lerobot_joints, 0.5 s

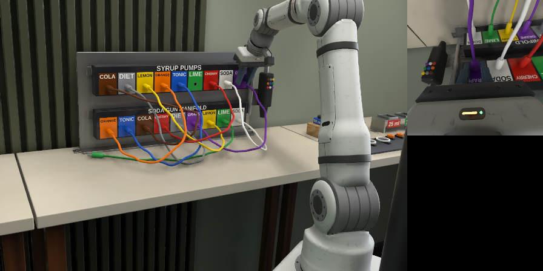R joints 42 14 86 9 50 -18, 534 -393 202, 44 -24 -86, 47 88 -1, 24. Torso joints 278. Base. Camera -145 845 421, 53 -80 -28, -82 -57 5
{"j1.pos": 42.0, "j2.pos": 14.3, "j3.pos": 86.4, "j4.pos": 8.7, "j5.pos": 50.2, "j6.pos": -17.8, "grip.pos": 22, "t1.pos": 277.9, "forward.pos": 0.0, "left.pos": 0.0, "turn_left.pos": 0.0}

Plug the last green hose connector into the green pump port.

{"j1.pos": 40.9, "j2.pos": 8.4, "j3.pos": 88.2, "j4.pos": 8.0, "j5.pos": 54.4, "j6.pos": -18.0, "grip.pos": 22, "t1.pos": 277.9, "forward.pos": 0.2, "left.pos": 0.0, "turn_left.pos": 0.0}
